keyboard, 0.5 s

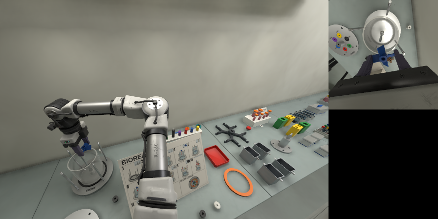R -391 452 338, 0 100 -1, -19 1 98, 59. Base. Camera 696, 0 56 83, 100 0 0

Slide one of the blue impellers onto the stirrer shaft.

> a21 f8 s5 x10
